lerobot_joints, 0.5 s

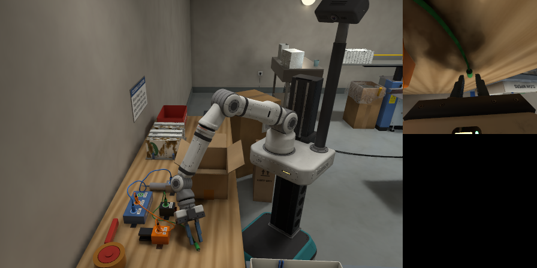R joints 9 61 88 74 47 42, 706 53 29, 28 67 -69, -92 38 -1, 26. Torso joints 549. Base. Camera 1218 620 841, -63 -65 -43, -72 70 -1
{"j1.pos": 9.3, "j2.pos": 60.7, "j3.pos": 88.4, "j4.pos": 73.5, "j5.pos": 47.1, "j6.pos": 42.1, "grip.pos": 23, "t1.pos": 548.7, "forward.pos": 0.0, "left.pos": 0.0, "turn_left.pos": 0.0}

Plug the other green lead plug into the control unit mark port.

{"j1.pos": 9.1, "j2.pos": 61.9, "j3.pos": 87.9, "j4.pos": 74.4, "j5.pos": 46.7, "j6.pos": 41.2, "grip.pos": 0, "t1.pos": 548.7, "forward.pos": 0.2, "left.pos": 0.0, "turn_left.pos": 0.0}
